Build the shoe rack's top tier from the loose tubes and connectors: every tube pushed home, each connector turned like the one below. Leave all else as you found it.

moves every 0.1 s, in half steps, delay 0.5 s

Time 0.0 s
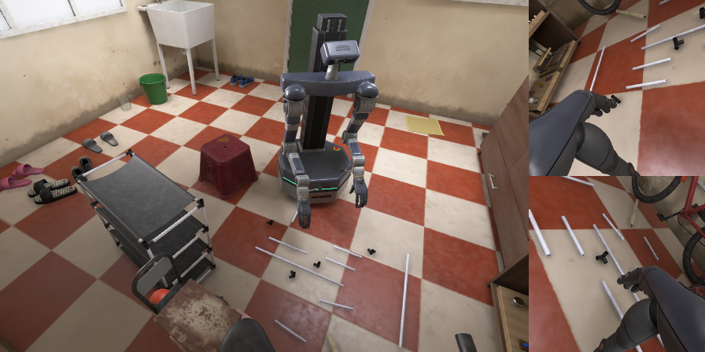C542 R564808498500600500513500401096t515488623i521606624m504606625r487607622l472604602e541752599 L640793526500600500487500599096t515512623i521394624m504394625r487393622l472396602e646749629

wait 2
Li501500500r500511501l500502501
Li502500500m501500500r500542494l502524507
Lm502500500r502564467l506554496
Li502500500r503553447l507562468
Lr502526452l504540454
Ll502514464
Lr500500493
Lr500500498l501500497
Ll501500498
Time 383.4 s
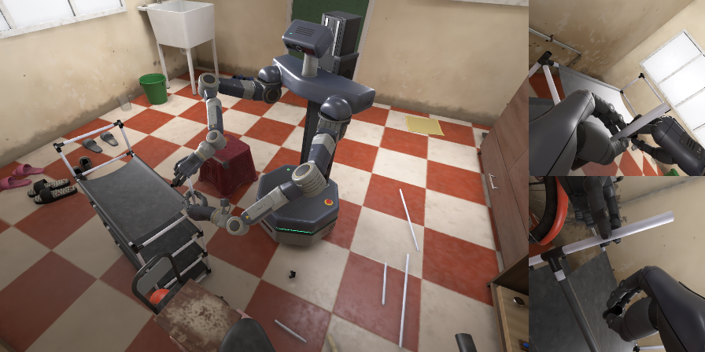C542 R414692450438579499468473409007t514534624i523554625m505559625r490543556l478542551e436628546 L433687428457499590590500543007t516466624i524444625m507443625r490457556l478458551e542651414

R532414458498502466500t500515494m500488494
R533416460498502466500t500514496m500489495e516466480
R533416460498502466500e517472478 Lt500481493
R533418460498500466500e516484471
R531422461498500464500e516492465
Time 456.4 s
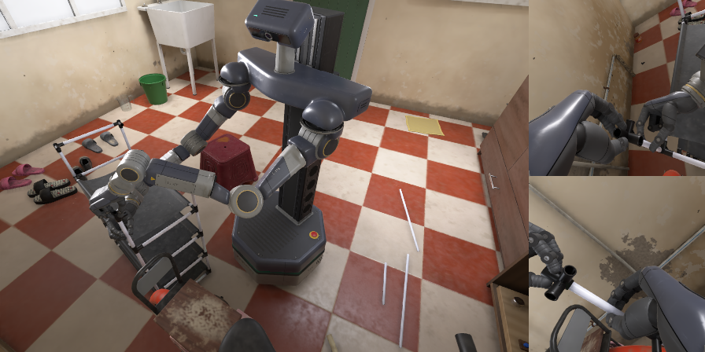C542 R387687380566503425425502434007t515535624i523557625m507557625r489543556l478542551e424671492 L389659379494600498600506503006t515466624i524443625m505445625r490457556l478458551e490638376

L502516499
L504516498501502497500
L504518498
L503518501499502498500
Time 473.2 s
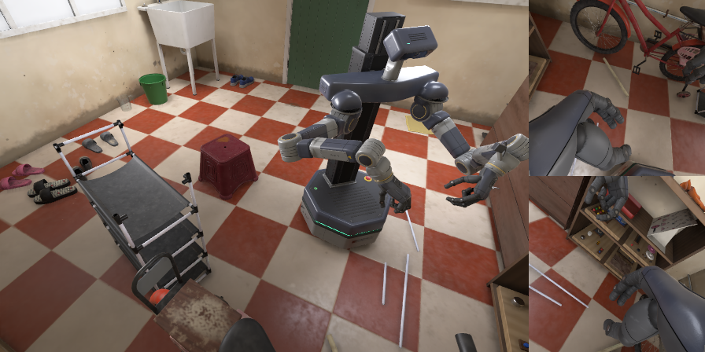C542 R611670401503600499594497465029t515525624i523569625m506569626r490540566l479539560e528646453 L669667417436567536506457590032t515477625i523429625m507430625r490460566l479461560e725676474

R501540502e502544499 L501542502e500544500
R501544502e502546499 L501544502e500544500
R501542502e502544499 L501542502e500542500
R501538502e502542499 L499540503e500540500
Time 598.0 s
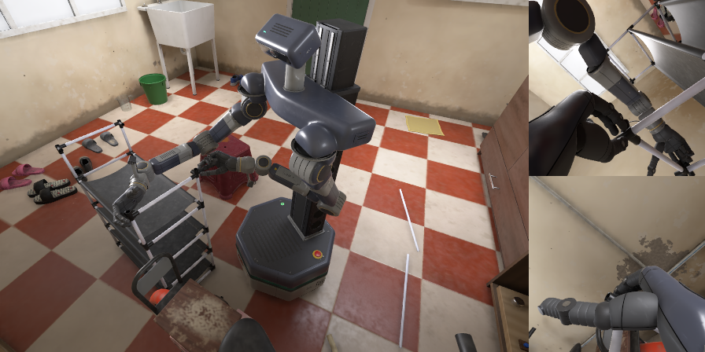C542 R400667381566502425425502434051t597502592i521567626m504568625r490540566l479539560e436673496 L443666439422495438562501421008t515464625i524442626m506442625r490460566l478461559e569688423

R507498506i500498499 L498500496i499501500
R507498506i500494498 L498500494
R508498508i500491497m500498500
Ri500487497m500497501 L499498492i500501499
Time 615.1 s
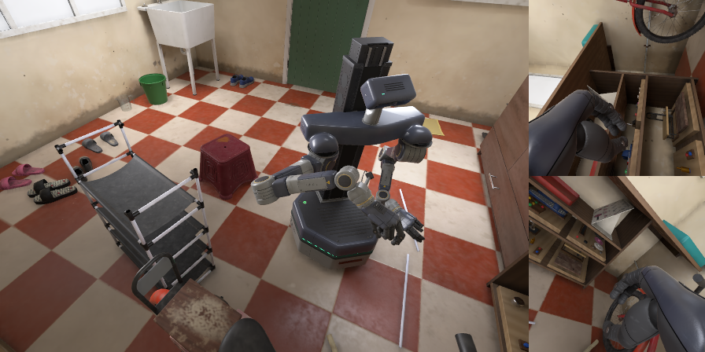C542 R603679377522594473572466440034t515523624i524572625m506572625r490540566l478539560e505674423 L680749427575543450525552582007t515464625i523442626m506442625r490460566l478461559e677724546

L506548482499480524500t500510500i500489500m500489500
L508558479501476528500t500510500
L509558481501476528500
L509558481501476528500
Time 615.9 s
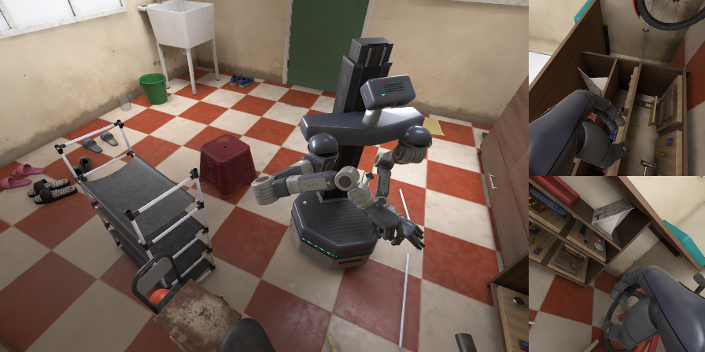C542 R604679377522594473572466440034t515523624i524572625m506572625r490540566l478539560e505674423 L681760423573555460505554584025t515473625i523433626m506433625r490460566l478461559e671730541

L509556481501478528500
L511556480501478528500
L511558480501476528500
L511558480501476528500
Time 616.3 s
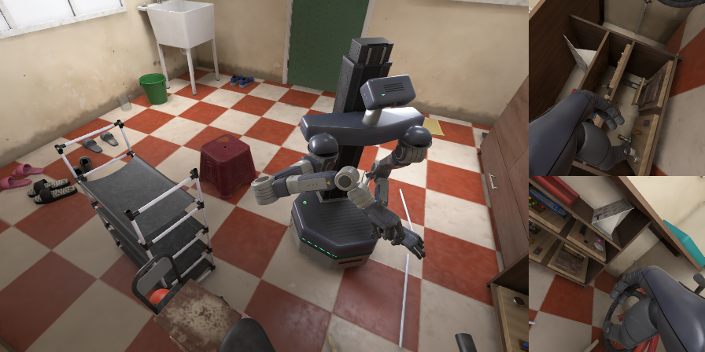C542 R604679377522594473572466440034t515523624i524572625m506572625r490540566l478539560e505674423 L683773419566570473479552583028t515475625i523432626m506431625r490460566l478461559e666737532

L512556482501476528500
L512556482501478528500
L511558480499478529500
L512558482499476529500
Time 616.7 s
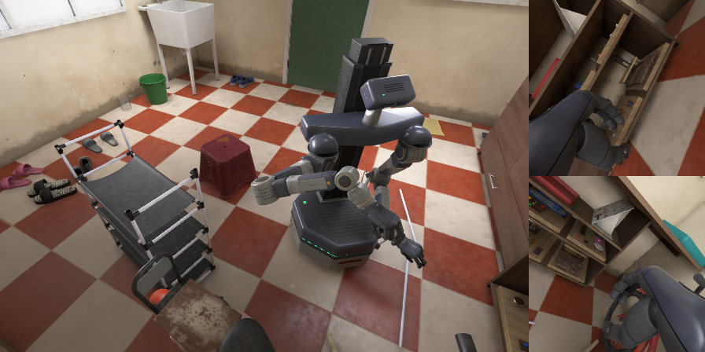C542 R604679377522594473572466440034t515523624i524572625m506572625r490540566l478539560e505674423 L685786415553583483454545577028t515475625i523432626m506431625r490460566l478461559e663743522

L512556482501476528500
L512556482501478528500
L512558482501478528500
L514558481501476528500
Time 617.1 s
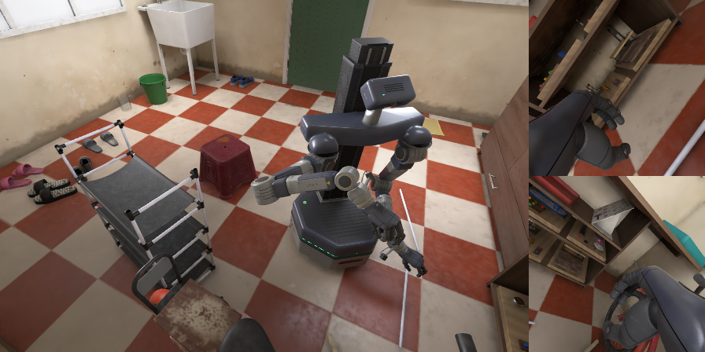C542 R604679377522594473572466440034t515523624i524572625m506572625r490540566l478539560e505674423 L687800411537593492433533567028t515475625i523432626m506431625r490460566l478461559e663747512

L512554482500478526500
L507532491500486515500
L503510497
L500500500
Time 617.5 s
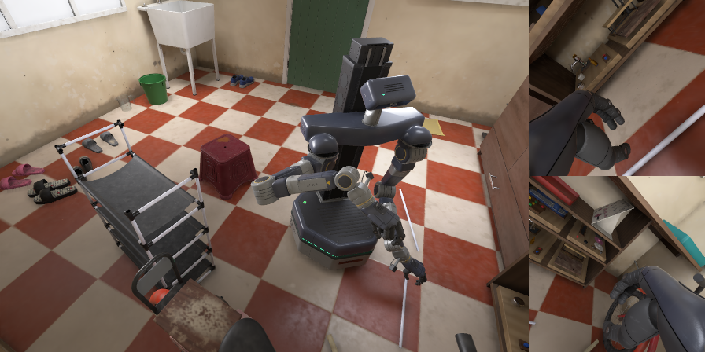C542 R604679377522594473572466440034t515523624i524572625m506572625r490540566l478539560e505674423 L689813407517598497417516553028t515475625i523432626m506431625r490460566l478461559e665749502

hold
L501506502
L503540501
L504574500
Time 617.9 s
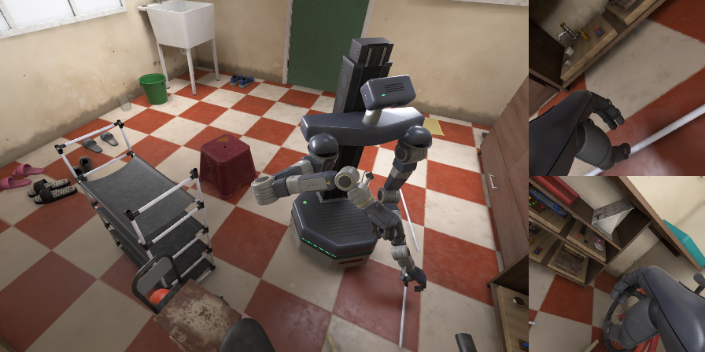C542 R604679377522594473572466440034t515523624i524572625m506572625r490540566l478539560e505674423 L691822405503600499409503542028t515475625i523432626m506431625r490460566l478461559e667750493

L504578500
L503564501
L502548499
L502538499
L502526499
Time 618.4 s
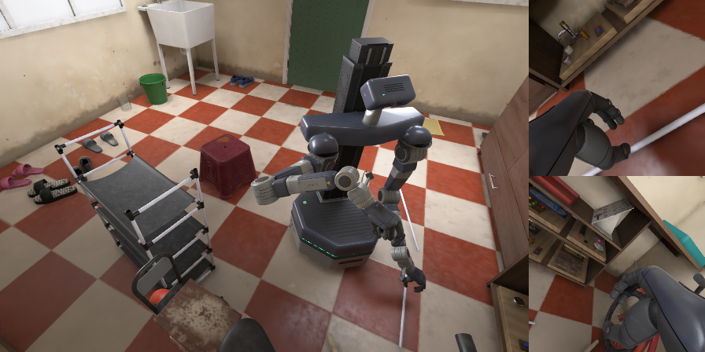C542 R604679377522594473572466440034t515523624i524572625m506572625r490540566l478539560e505674423 L691826405503600499409503542028t515475625i523432626m506431625r490460566l478461559e668750491

L500516500
L500508500
hold
hold
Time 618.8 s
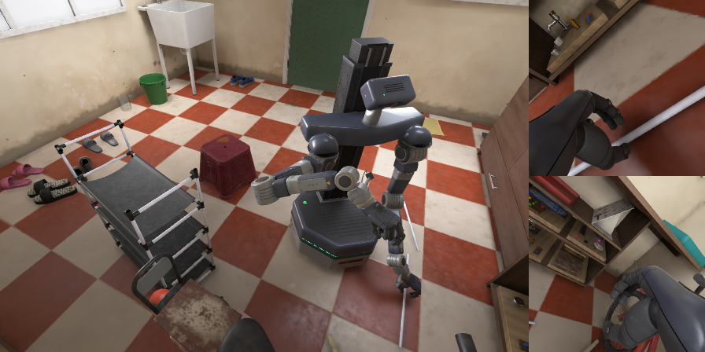C542 R604679377522594473572466440034t515523624i524572625m506572625r490540566l478539560e505674423 L691840405503600499409503542028t515475625i523432626m506431625r490460566l478461559e670750484

Lt501495500i500505500m500505500
L499502503500500500500t501494500i500506500
Li500506500m500505500
L501502502500500500500t501493500i500506500m500506500
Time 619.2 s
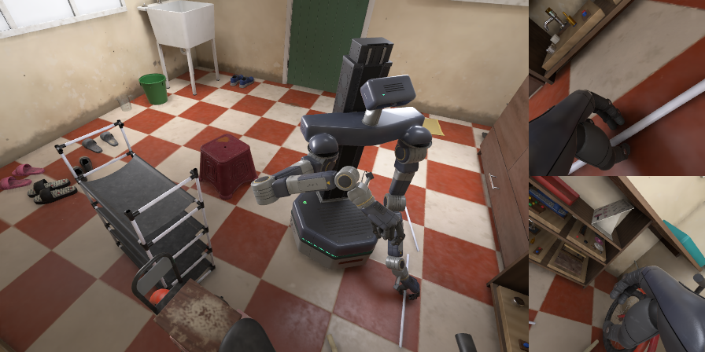C542 R604679377522594473572466440034t515523624i524572625m506572625r490540566l478539560e505674423 L692845404503600499409504542028t514475624i523432626m506431625r490460566l478461559e671749481

L502500504i500506500m500505500
Lt501493500i500506500m500506500
Lt501493500i500507500m500506500
Lt500493500i500507500m500506500
Lt500497499i500502499m500506499
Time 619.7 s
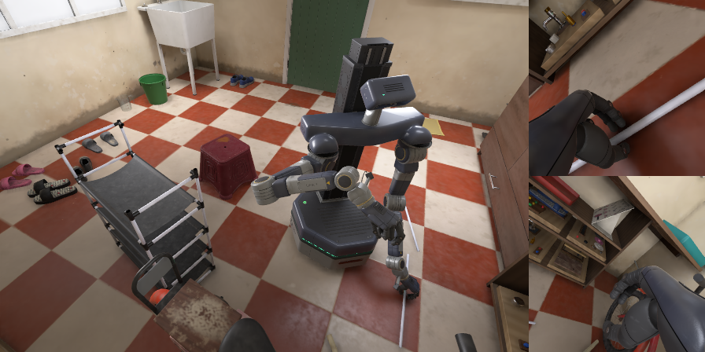C542 R604679377522594473572466440034t515523624i524572625m506572625r490540566l478539560e505674423 L691845404503600499409503542023t514474625i523436626m506436626r490460566l478461559e671750481

Lt501492497i499504498m500502498
Lt501488496i499505497m500503497r500500498l500500498
L500500500t501485495i499506497m499504497r500500497l501500497
Lt501486496i499506498
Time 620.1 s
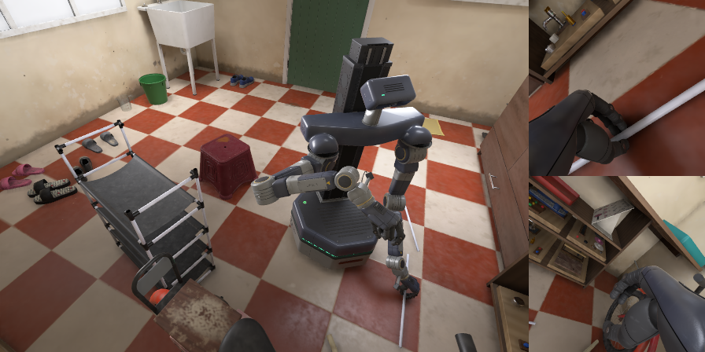C542 R604679377522594473572466440034t515523624i524572625m506572625r490540566l478539560e505674423 L691845405503600499409503542011t515468625i523443626m506442626r490460566l478461559e671750481

L500500500r500500497l501499497
Lr500500497
L500502500
Li498507498r500500497l500500498
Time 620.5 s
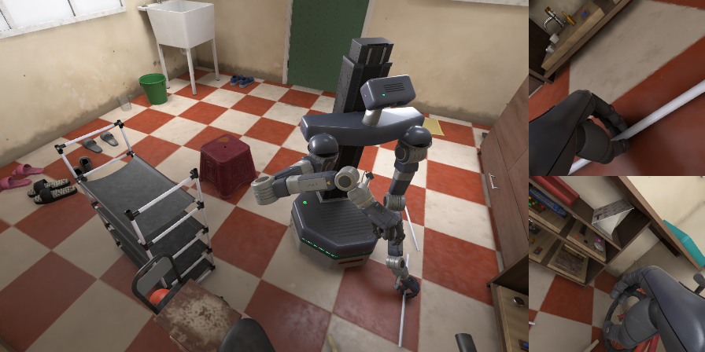C542 R604679377522594473572466440034t515523624i524572625m506572625r490540566l478539560e505674423 L692845405503600499409503542008t515468625i524445626m507445626r490460566l478461559e671750481

hold
hold
R523498508 L501494502m500505498r500499498l500499498
R547496513 L501486502
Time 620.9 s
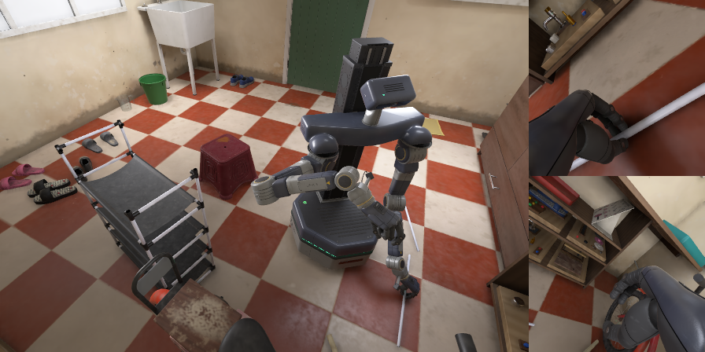C542 R604679377522594473572466440034t515523624i524572625m506572625r490540566l478539560e505674423 L692845405503600499409503542007t515466625i524445626m506444625r490460562l479460556e671750481

R559494516 L500472500
R557494517 L500460500i499507497r499499499l500499499
R555496518e539468468 L500448500
R555496516e539468470 L498438496
R556494515e543472469 L497426493497500497500t503487497r500499499
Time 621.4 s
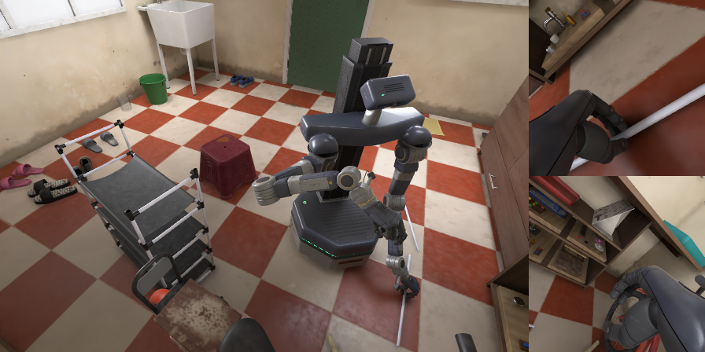C542 R605679377522594473572466440034t515523624i524572625m506572625r490540566l478539560e506673422 L692844405503600499409503542007t514466625i524445626m506444625r491460559l479460553e671750482

R556496515e546474470 L493418490494502492500
R555494516 L491412484490504487500
R555494516 L487408480486504482500
R555496516 L486404478485504480500
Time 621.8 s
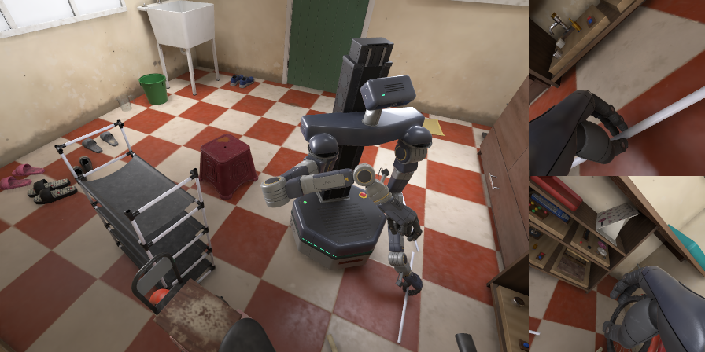C542 R619678381522594473573466440034t515523624i524572625m506572625r490540566l478539560e514667415 L692834405503600499409503542007t514466625i524445626m506444626r490458557l478458551e669750487

R555496516 L487402475487504480500
R555496516e553478482 L485402476487504480500
R556494515e555474485 L485402476484504478500
R555494516 L485404476484504478500
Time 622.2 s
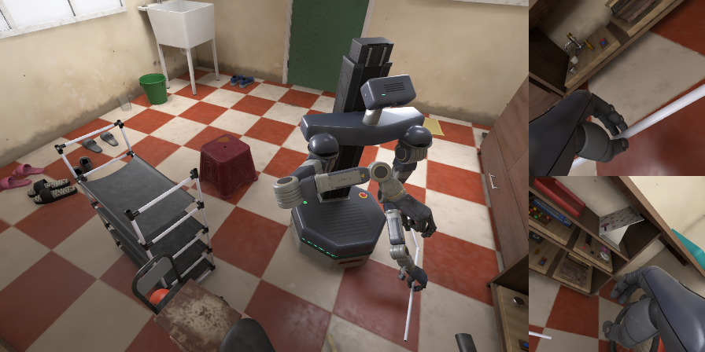C542 R631677384522594473573466440034t515523624i524572625m506572625r490540566l478539560e524661408 L690816402510599493411512543007t515466625i524445626m506444625r490458556l478458551e667750493

R555494516 L487404475485504480500
R555496516500498500500 L487402475485504480500
R555496516 L485402476485504480500
R555496516e564508488 L485404476485504480500
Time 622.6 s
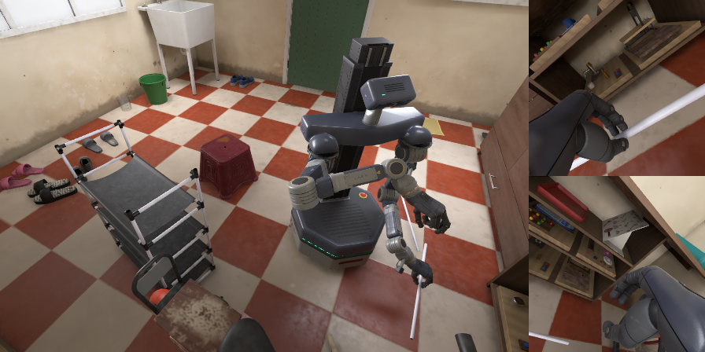C542 R644677387522594473573466440034t515523624i524572625m506572625r490540566l478539560e536656403 L688795396525595482415530544007t515466625i524445626m506444625r490458556l478458551e667750495

R555494516e564514488 L487402475487504480500
R555496516 L487404475487504480500
R554496514 L487404475484504478500
R555496516 L485404476484504478500
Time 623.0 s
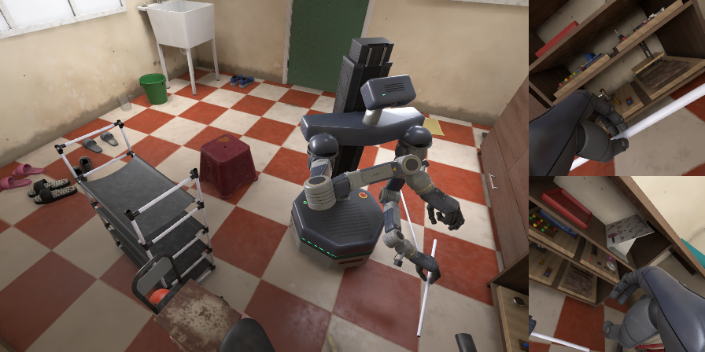C542 R656676390522594474573466441034t515523624i524572625m506572625r490540566l478539560e548652400 L685773390538588471423548542007t515466625i524445626m506444625r490458556l478458551e668750492

R555494516 L485402476485504480500
R555494516e554490510 L488402477485504480500
R555496516e553490512 L487404475485506480500
R555494516e553496512 L487404475485506480500
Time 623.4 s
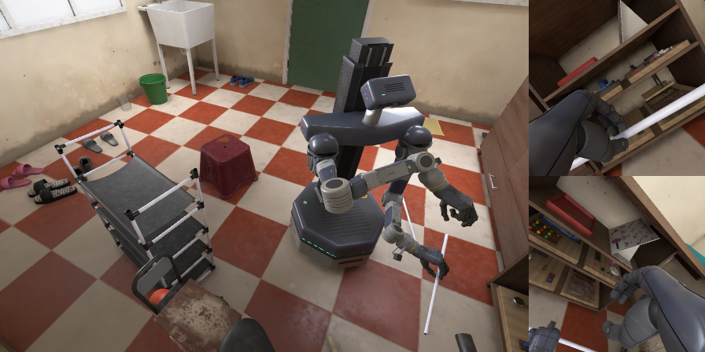C542 R668675394522594474573466441034t515523624i524572625m506572625r490540566l478539560e562653399 L683751384550577461432563538007t515466625i524445626m506444625r490458556l478458551e669750485

R554494514e552496515 L487404475485504480500
R554496514 L487404475484504478500
R553496517 L487404475484504478500
R553496517 L487404475485504480500
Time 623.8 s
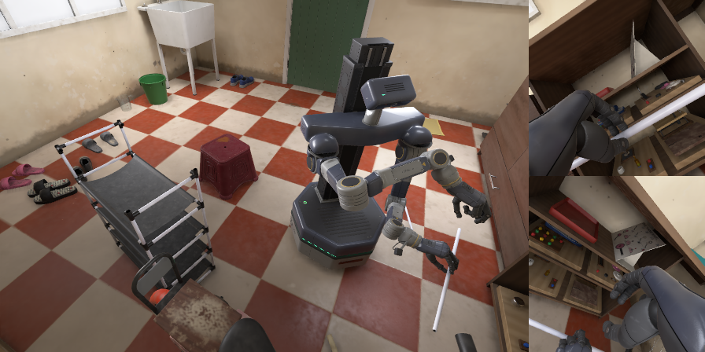C542 R679675396522594474573466441034t515523624i524572625m506572625r490540566l478539560e575652400 L681732379559566453443575533007t515466625i524445626m506444625r490458556l478458551e670749477

R550496516 L487410480486504482500
R532496508 L491444489491504489500
L497480497
R498498501 L500498500499500498500
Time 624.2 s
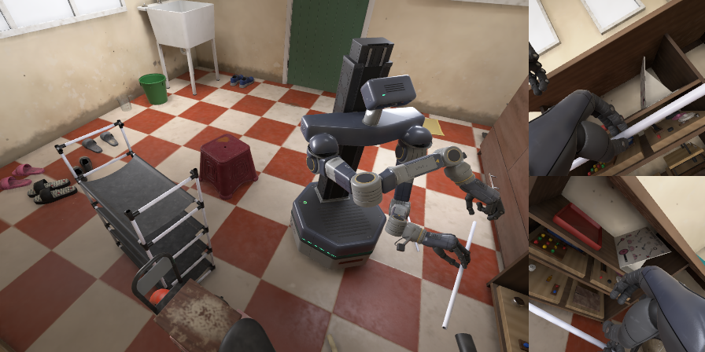C542 R691674399522594474573466441034t515523624i524572625m506572625r490540566l478539560e587651404 L678711373566550444456586526007t515466625i524445626m506444625r490458556l478458551e671746467

hold
R499498503
hold
R499496503 L498498501
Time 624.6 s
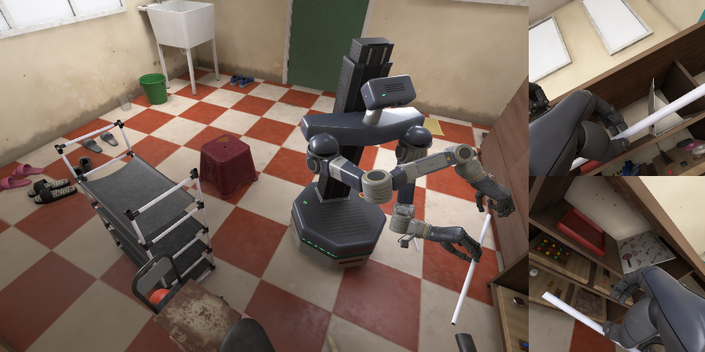C542 R701673402522594474573466441034t515523624i524572625m506572625r490540566l478539560e597651408 L676693368569537438468593519007t515466625i524445626m506444625r490458556l478458551e671743458

R498492501e497490499 L498492501e507490497
R498484501e497480499 L498484501e507482497
R499476503e497476499 L501476502e502476499
R499470503e500472500 L499470503e500470500
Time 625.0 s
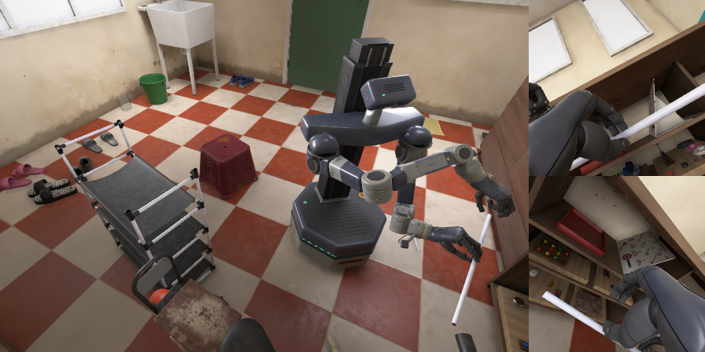C542 R701673402522594474573466441034t515523624i524572625m506572625r490540566l478539560e597651408 L676693368570536438468593519007t515466625i524445626m506444625r490458556l478458551e671743458

R498462501e499464498 L498462501e500462500
R498456501e499458498 L498454501e499458498
R498450501e500458500 L498448501e498456496
R499446503e501456502 L499446503e499456494
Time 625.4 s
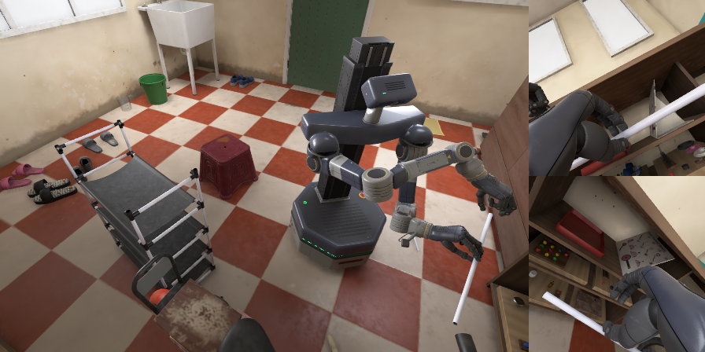C542 R701671402522594474573466441034t515523624i524572625m506572625r490540566l478539560e596649408 L676691368570536438468593519007t515466625i524445626m506444625r490458556l478458551e672741457

R499452503e500458500 L501452502e501458497
R498456501e500460500 L500456500e502458499
R500458500e499460498 L500458500e500458500
R498458501e499460498 L499458503e500458500
